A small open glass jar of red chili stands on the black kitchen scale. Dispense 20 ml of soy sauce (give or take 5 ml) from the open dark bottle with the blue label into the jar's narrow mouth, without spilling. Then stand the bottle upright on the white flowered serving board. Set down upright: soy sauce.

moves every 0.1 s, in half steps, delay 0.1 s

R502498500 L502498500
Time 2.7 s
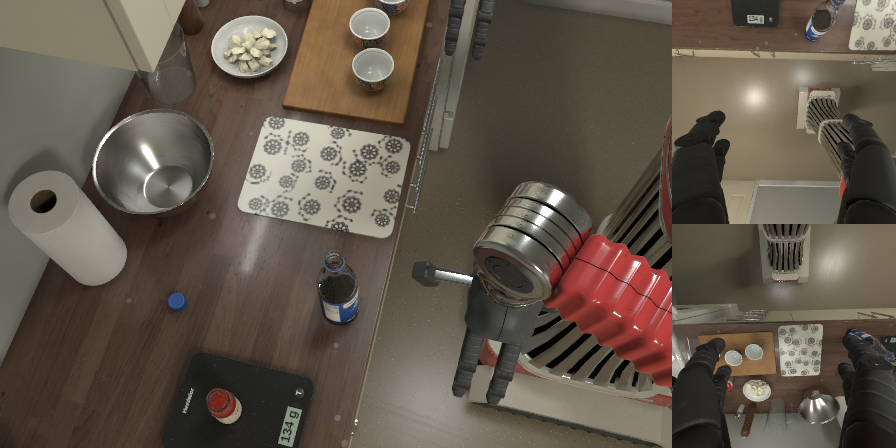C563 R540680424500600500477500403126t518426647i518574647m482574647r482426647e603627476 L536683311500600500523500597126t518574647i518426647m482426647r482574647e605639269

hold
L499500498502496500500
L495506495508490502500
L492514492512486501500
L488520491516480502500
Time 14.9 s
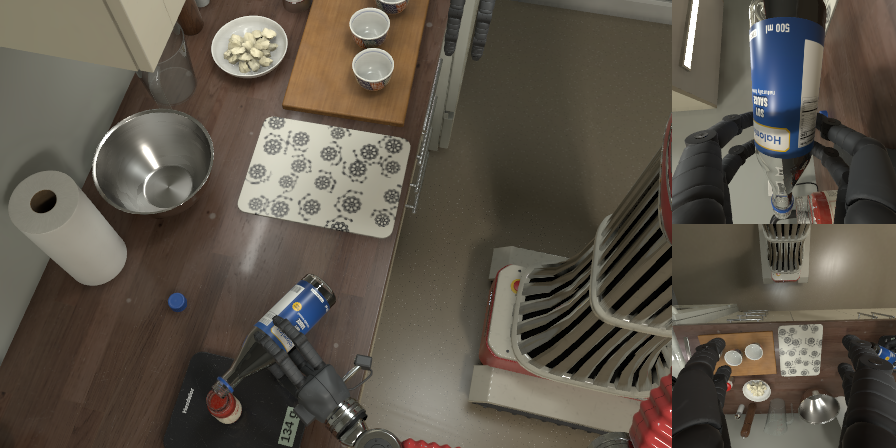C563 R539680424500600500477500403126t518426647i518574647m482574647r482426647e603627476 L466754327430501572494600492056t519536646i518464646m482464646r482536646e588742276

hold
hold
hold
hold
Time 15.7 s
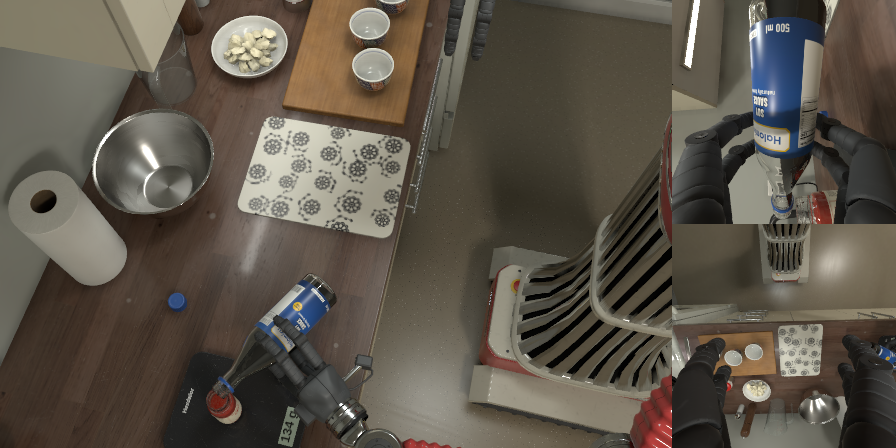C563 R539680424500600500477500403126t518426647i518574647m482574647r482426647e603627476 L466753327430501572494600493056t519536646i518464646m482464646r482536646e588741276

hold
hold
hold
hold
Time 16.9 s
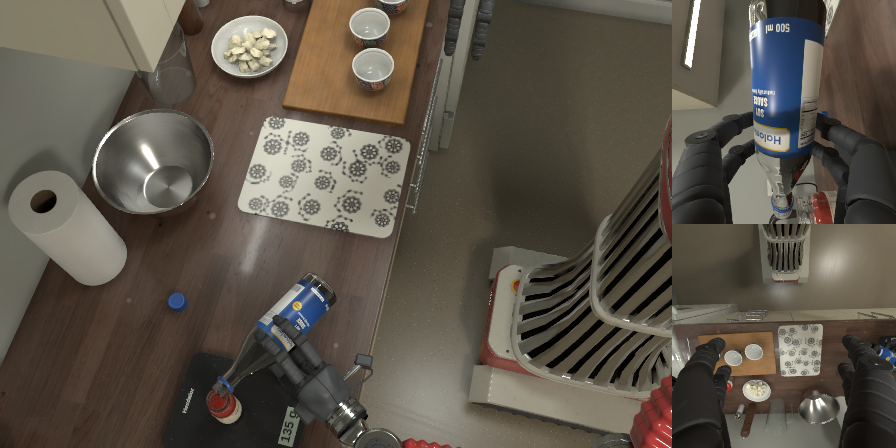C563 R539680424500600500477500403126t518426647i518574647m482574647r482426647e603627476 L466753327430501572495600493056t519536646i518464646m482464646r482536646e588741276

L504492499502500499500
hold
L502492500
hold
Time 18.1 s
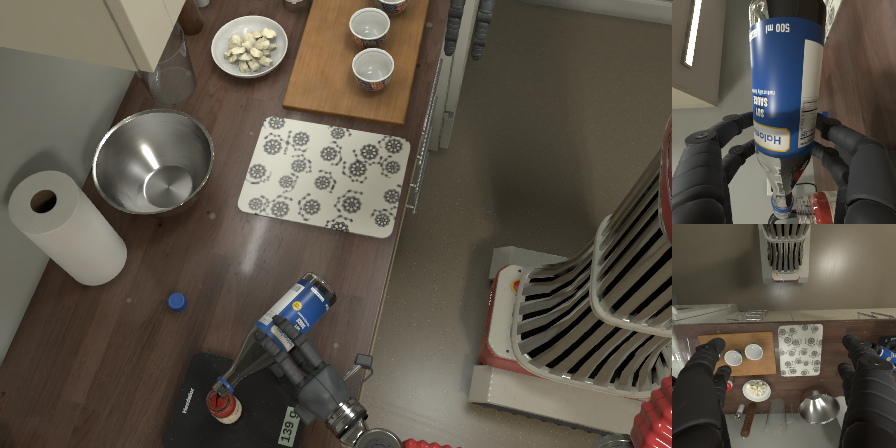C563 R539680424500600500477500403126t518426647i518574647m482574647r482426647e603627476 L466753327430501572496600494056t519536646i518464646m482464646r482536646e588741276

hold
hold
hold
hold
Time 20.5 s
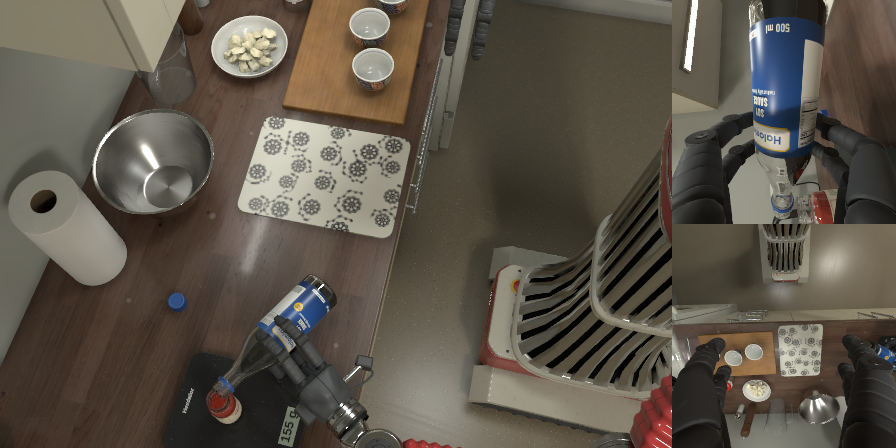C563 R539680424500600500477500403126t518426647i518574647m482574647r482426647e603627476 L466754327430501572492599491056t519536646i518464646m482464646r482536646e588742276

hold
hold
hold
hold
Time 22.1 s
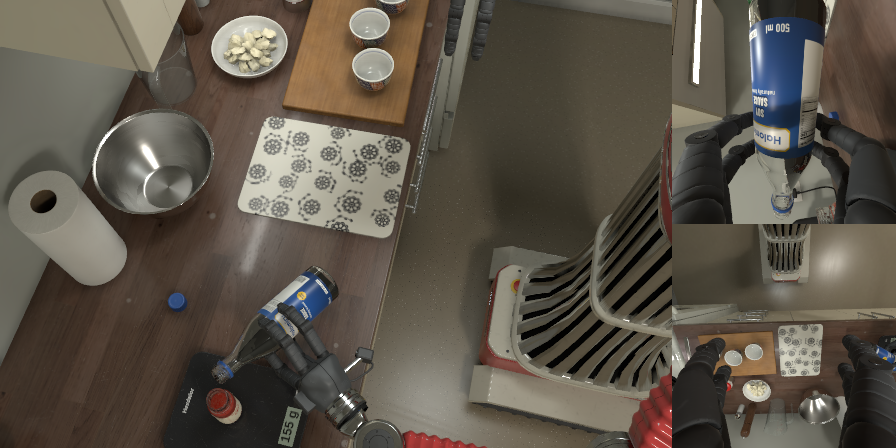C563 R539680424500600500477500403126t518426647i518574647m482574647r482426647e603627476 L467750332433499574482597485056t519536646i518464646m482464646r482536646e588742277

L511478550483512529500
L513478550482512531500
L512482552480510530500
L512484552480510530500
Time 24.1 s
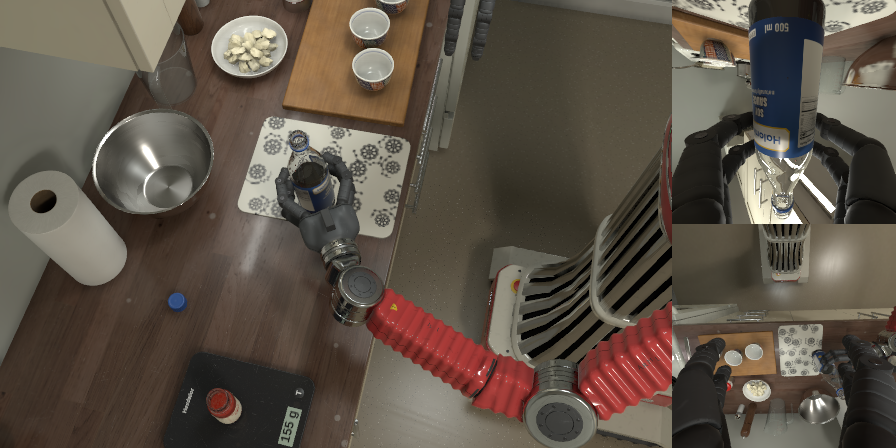C563 R539680424500600500477500403126t518426647i518574647m482574647r482426647e603627476 L479744398467507594406504467056t519536646i518464646m482464646r482536646e571747302

L515514565e496514540
L514518551500500502500e501518537
L511522540
L508524525500500500500
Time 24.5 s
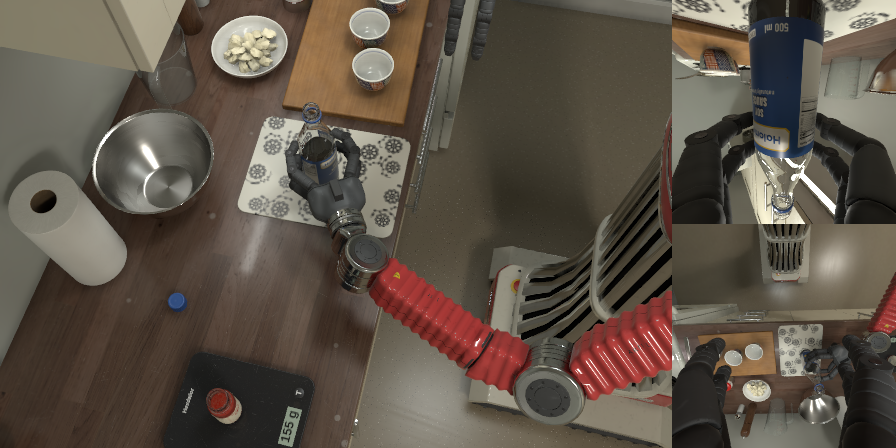C563 R539680424500600500477500403126t518426647i518574647m482574647r482426647e603627476 L481749411468508594405500468056t519536646i518464646m482464646r482536646e570749311

L505522514
L503514503
L504506501
hold
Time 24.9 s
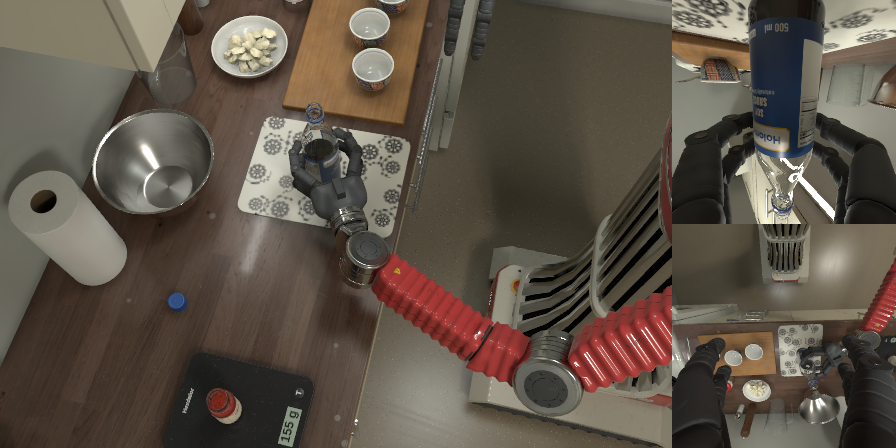C563 R539680424500600500477500403126t518426647i518574647m482574647r482426647e603627476 L482754414468508594405501468056t519536646i518464646m482464646r482536646e570752315

hold
hold
hold
hold
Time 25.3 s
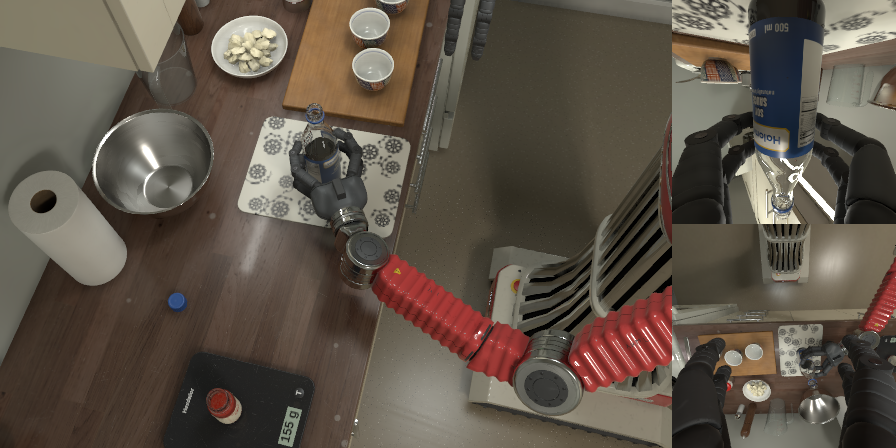C563 R539680424500600500477500403126t518426647i518574647m482574647r482426647e603627476 L482754414468508594405500468056t519536646i518464646m482464646r482536646e571752315

hold
L502494499500500502500t499463486i500552476m500551476r500449476
L502496499t500481496i500528493m500527493r500473493
Lt501500500i500500501m500500501r500500501
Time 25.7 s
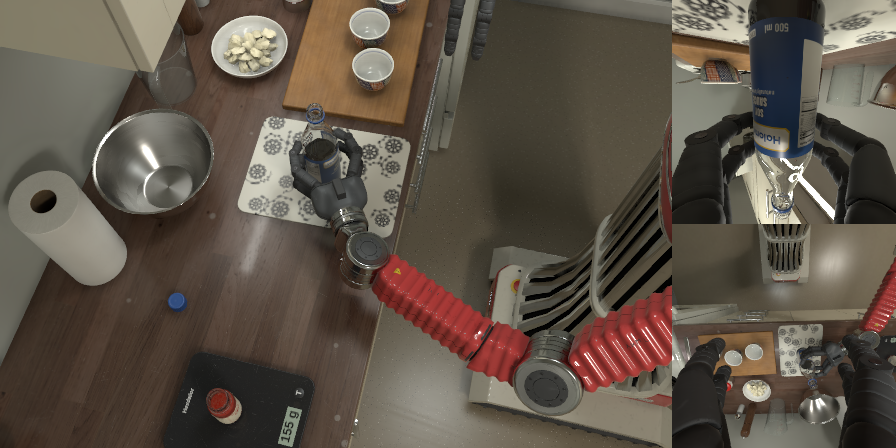C563 R539680424500600500477500403126t518426647i518574647m482574647r482426647e603627476 L482754414468508594405500468056t519536646i518464646m482464646r482536646e571752315

Lt500501500
L504496501i500499500m500500499r500501500
Lt500500499m500500499
Lt500501500i500500499r500501499
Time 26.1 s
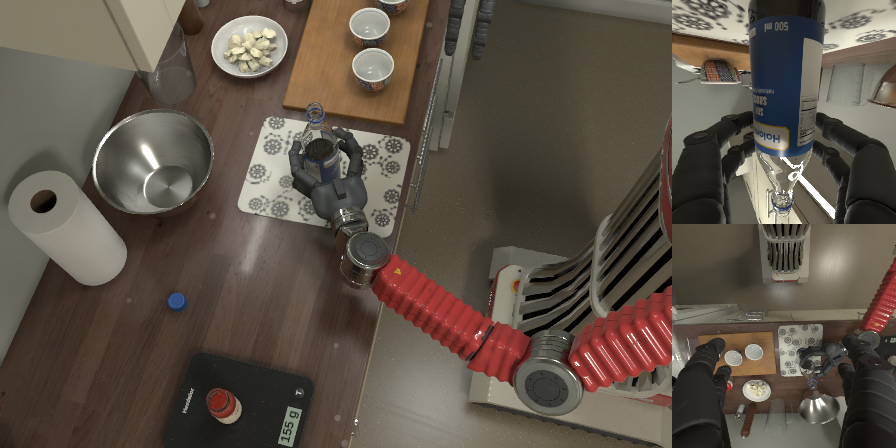C563 R539680424500600500477500403126t518426647i518574647m482574647r482426647e603627476 L482754414468508594405500468062t519539646i518461647m482462646r482538647e571752315

Lt500504500i500496499m500495500r500504499
Lt499509501i500491500m500491500r500509500
Lt499510500i500491500m500491500r500510500
Lt499506500r500507500
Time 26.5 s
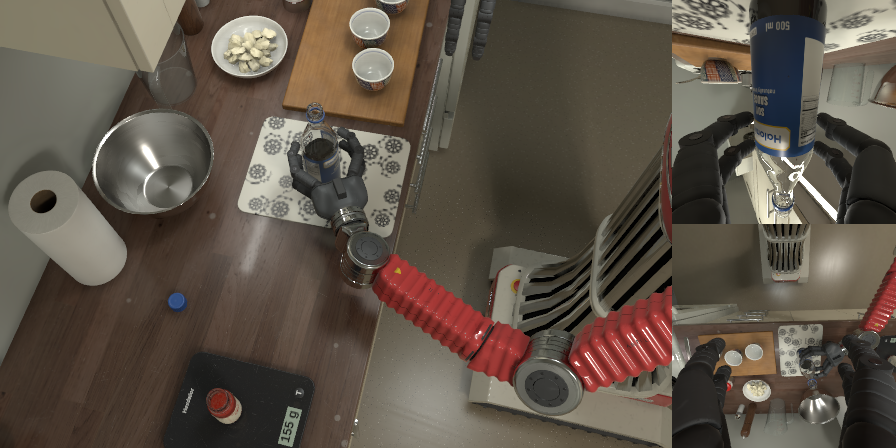C563 R540680424500600500477500403126t518426647i518574647m482574647r482426647e603627476 L482754414468508594405500468073t519545646i518456647m482456646r482544646e571752315

Lr500502500
Lt500499500i500499500
L505498489t500501500i500498500m500498500r500501500
L510496476t500499500i500501500m500500501r500499500
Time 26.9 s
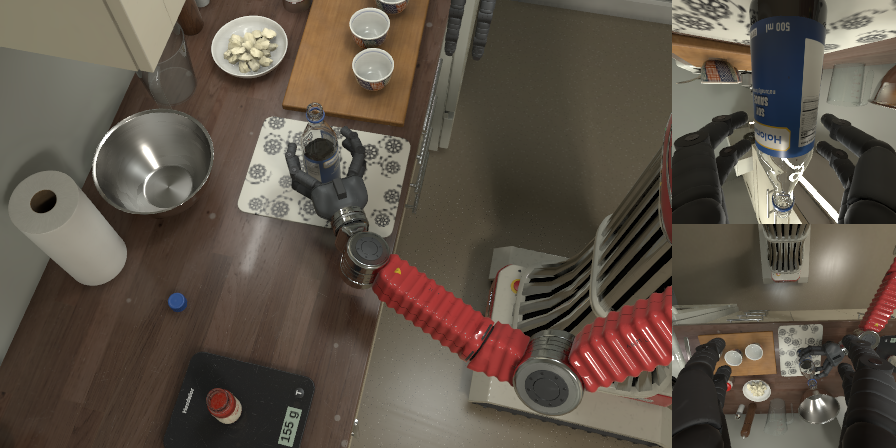C563 R539680424500600500477500403126t518426647i518574647m482574647r482426647e603627476 L482754413468508594405500468080t518548646i518452647m482452646r482548646e571752314

L514492460t500503500i500497500m500497500r500503500
L518486449t500501500i500500501m500500501r500500501
L522480444t500503500i500496500m500497500r500504500
L522474442t500503500i500500499m500500499r500500501
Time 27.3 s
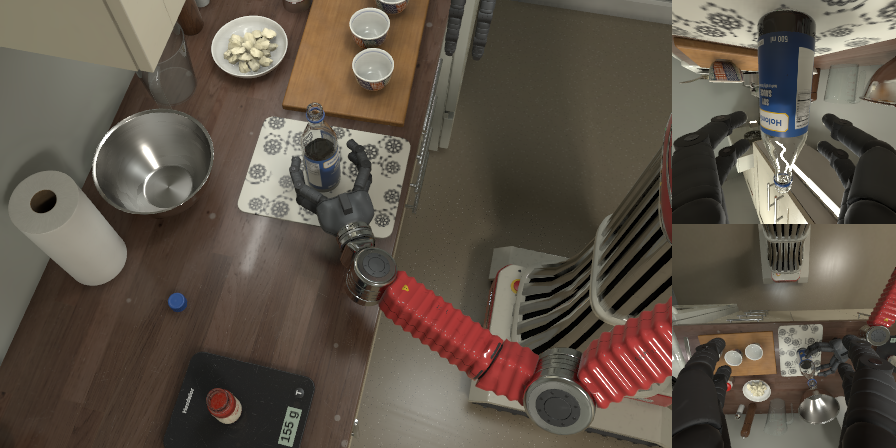C563 R540680424500600500477500403126t518426647i518574647m482574647r482426647e603627476 L485753405467508594405500467084t518550646i518450647m482451647r482549647e573752308

L519470445i500497500m500497500r500503500
L518468451t500502501i500501500m500500499r500500499
L516468459t500501500i500496500m500496500r500503499
L512470466t500502500i500500499m500499500r500501500
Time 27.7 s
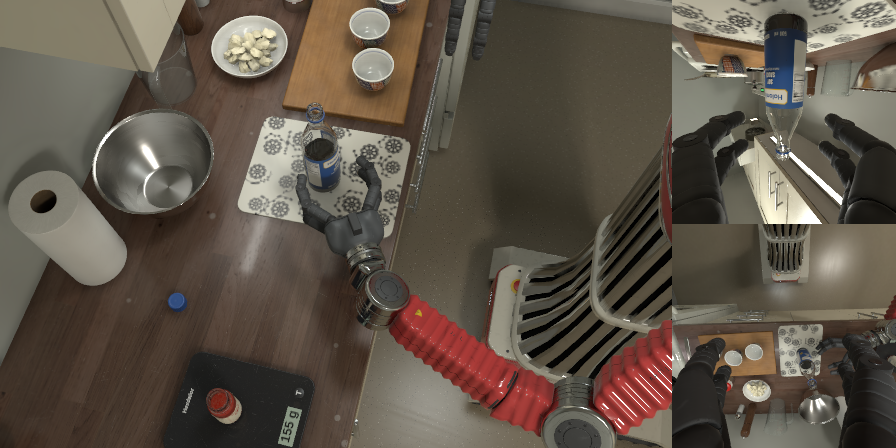C563 R540680424500600500477500403126t518426647i518574647m482574647r482426647e603627476 L489747393467508594405500467088t518553647i518449647m482449646r482551646e578749295

L511470472i500496500m500496500r500504500
L510474476t500505500i500494500m500494500r500506500
L508482485t500507500i500491500m500491500r500509500
L504490493t500508500i500491500m500491500r500509500
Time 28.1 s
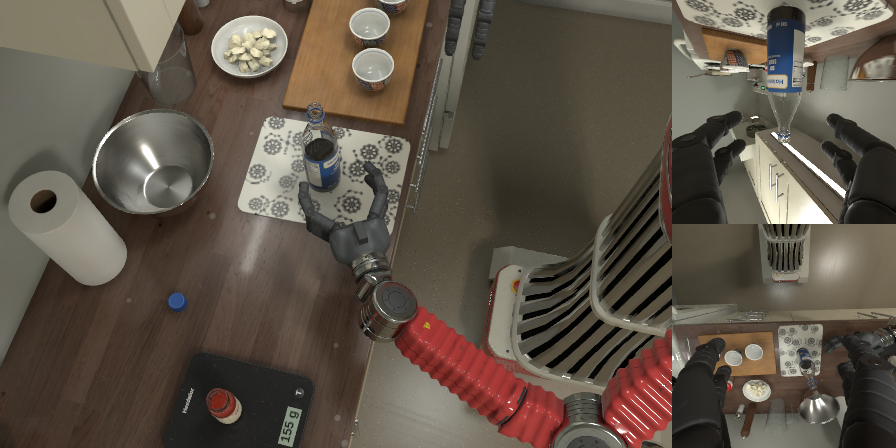C563 R540680424500600500477500403126t518426647i518574647m482574647r482426647e603627476 L491742388468508594405500467096t518557647i518444647m482444647r482556646e579747291

Lt500505500i500494500
hold
hold
hold
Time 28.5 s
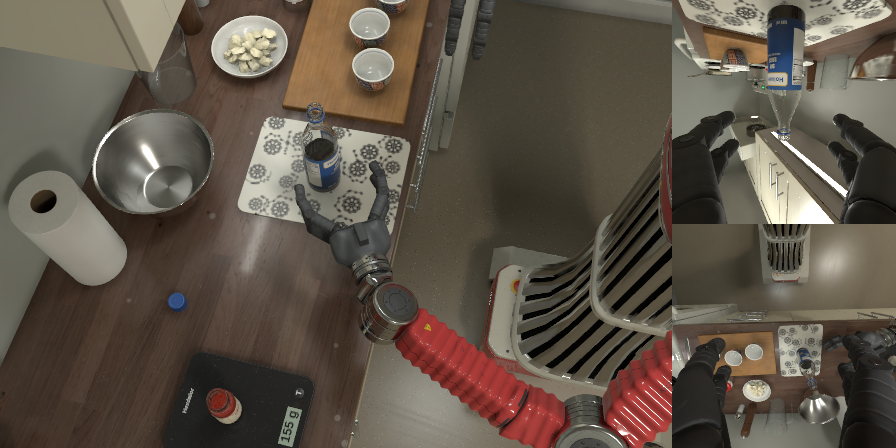C563 R540680424500600500477500403126t518426647i518574647m482574647r482426647e603627476 L491742388468508594405500468110t518563647i518437647m482437647r482563646e580747290

hold
L500498500
hold
hold
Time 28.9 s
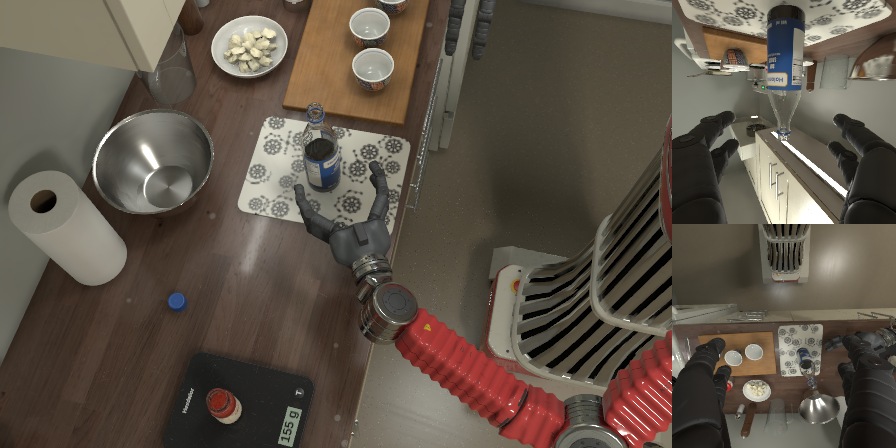C563 R540680424500600500477500403126t518426647i518574647m482574647r482426647e603627476 L491742388468508594405500468110t518563647i518437647m482437647r482563646e579747290

L502498499
hold
hold
hold
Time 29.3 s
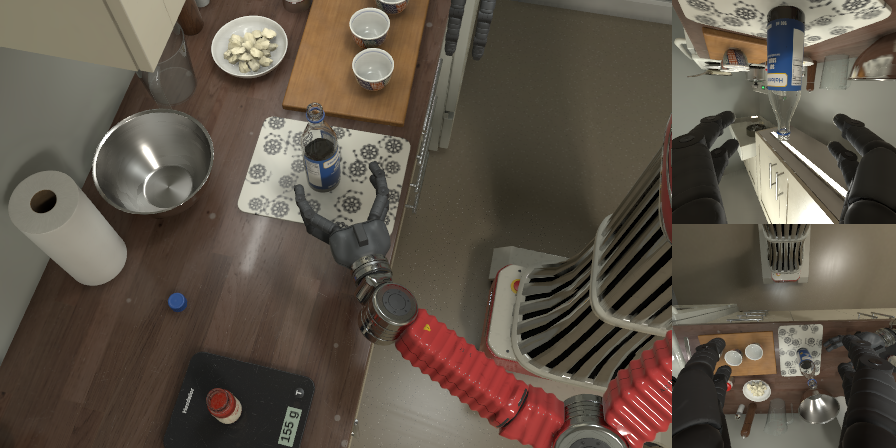C563 R540680424500600500477500403126t518426647i518574647m482574647r482426647e603627476 L491742388468508594405500468110t518563647i518437647m482437647r482563646e580747290

hold
hold
hold
hold
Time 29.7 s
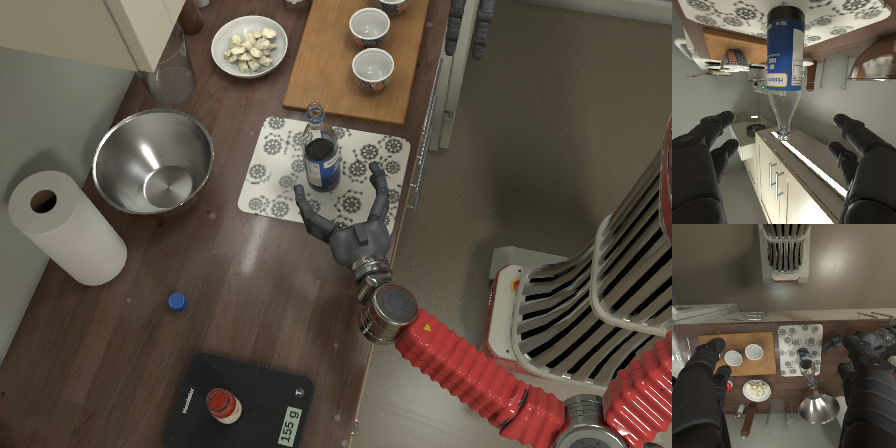C563 R540680424500600500477500403126t518426647i518574647m482574647r482426647e603627476 L491742388468508594405500468110t518563647i518437647m482437647r482563646e580747290

hold
hold
hold
hold
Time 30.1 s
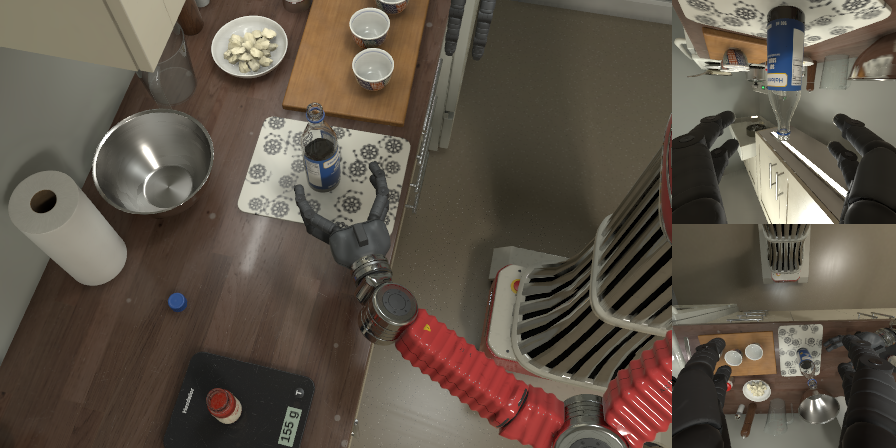C563 R540680424500600500477500403126t518426647i518574647m482574647r482426647e603627476 L491742388468508594405500468110t518563647i518437647m482437647r482563646e580747290

hold
hold
hold
hold
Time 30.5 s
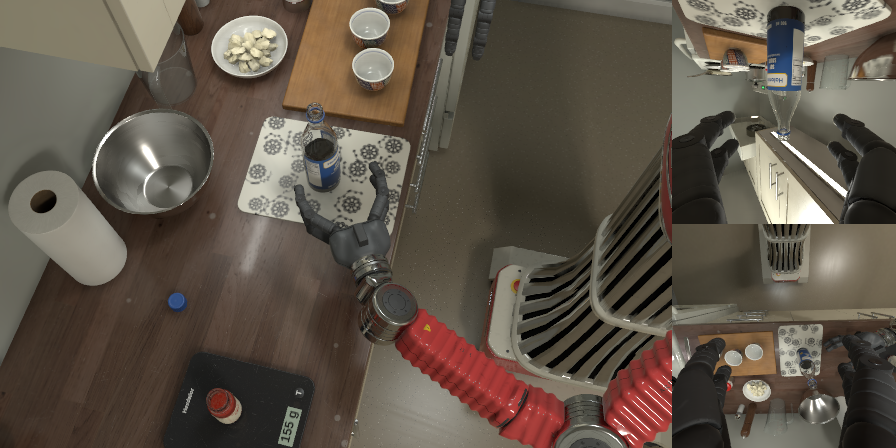C563 R540680424500600500477500403126t518426647i518574647m482574647r482426647e603627476 L491742388468508594405500468110t518563647i518437647m482437647r482563646e580747290

done
